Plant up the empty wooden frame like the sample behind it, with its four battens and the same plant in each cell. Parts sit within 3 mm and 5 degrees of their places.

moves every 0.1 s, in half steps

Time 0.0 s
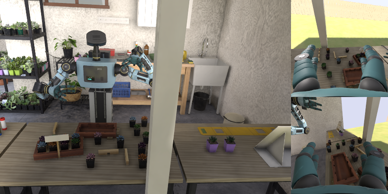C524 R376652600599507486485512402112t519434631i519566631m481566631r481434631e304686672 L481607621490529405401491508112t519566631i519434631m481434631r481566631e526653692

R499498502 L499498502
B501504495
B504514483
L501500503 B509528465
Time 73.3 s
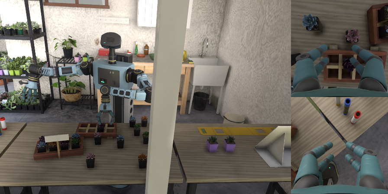C524 R297673614478593470419500558030t519477631i519523631m481523631r481477631e313649702 L442694577503595469401500490058t519537631i519463631m481463631r481537631e517647600

L611498387498490500500
L610498389498490498500r500501500
L610500389498488498500
L609500387496488498500
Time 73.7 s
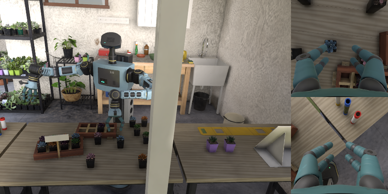C524 R297673614478593470419500558030t519477631i519523631m481523631r481477631e313649703 L459693560505595469401500485058t519537631i519463631m481463631r481537631e528644606

L611500387496488500500
L611498387496488500500t500501500i500499500m500499500
L610498389498490500500
L610500389498490498500
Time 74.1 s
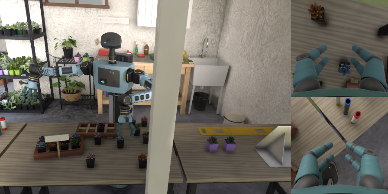C524 R297673614478593470419500558030t519477631i519523631m481523631r481477631e313649703 L477693540507595468402499478059t519538631i519463631m481463631r481538631e532643608

L607500387498490498500
L604504392496490498500i500499500m500499500r500501500
L594514402496492500500
L578524423
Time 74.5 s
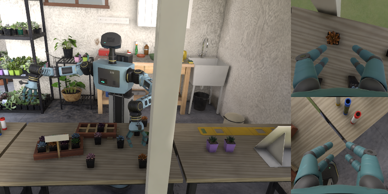C524 R297673614478593470419499558030t519477631i519523631m481523631r481477631e313649703 L498694519509595468404499472060t519538631i519462631m481462631r481538631e527644605

L553530447498496498500
L530526468
hold
hold
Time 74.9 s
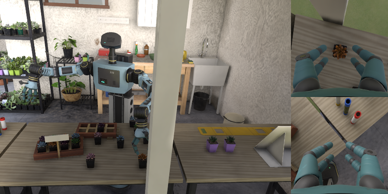C524 R297673614478593470419499558030t519477631i519523631m481523631r481477631e313649703 L505699511509594468405500470060t519538631i519462631m481462631r481538631e522645603

hold
L500500504498500500500
hold
hold
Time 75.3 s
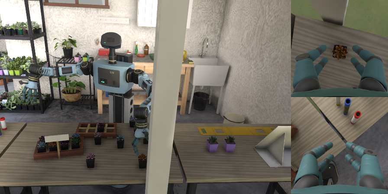C524 R297673614478593470419499558030t519477631i519523631m481523631r481477631e313649703 L505699511510594468405500470060t519538631i519462631m481462631r481538631e523645603

hold
L500514502500512500500
L500532502500522500500t500499500i500501500m500501500r500499500
L500554502500522500500t500495500i500507500m500507500r500493500
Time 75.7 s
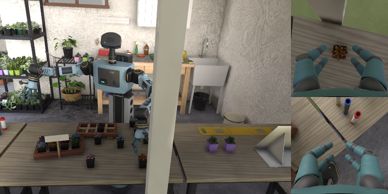C524 R297673614478593470419499558030t519477631i519523631m481523631r481477631e313649703 L505701511508594467403500475060t519538631i519462631m481462631r481538631e523646603

L500564502t500497500i500503500m500503500r500497500
L500562502500506500500t500496500i500506500m500506500r500494500
L500550504t500500501i500499500m500499500r500501500
L500530504i500499500m500499500r500501500
